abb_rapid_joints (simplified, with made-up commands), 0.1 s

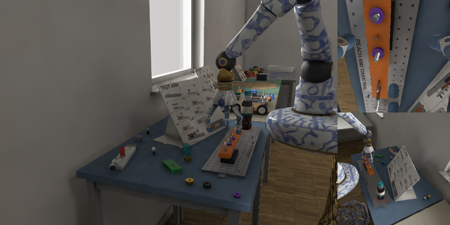R joints -75 34 -52 125 42 41 20, 372 189 128, -1 -1 -100, 90 -43 0, 104, tips 0 -63 147, 51 30 147, -50 29 147. Torso joints 582. Base. Camera 154 1239 445, 38 -89 -24, -92 -39 -2
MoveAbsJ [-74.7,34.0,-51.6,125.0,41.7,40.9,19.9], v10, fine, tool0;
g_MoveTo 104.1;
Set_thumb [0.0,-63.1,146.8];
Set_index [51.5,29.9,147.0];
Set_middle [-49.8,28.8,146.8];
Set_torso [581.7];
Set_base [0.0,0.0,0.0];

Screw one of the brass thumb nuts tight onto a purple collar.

MoveAbsJ [-71.4,35.0,-48.3,122.0,40.7,40.9,11.3], v150, fine, tool0;
g_MoveTo 86.8;
Set_thumb [0.0,-55.5,146.8];
Set_index [42.5,24.4,147.0];
Set_middle [-39.8,22.7,146.8];
Set_base [-0.1,0.0,0.0];
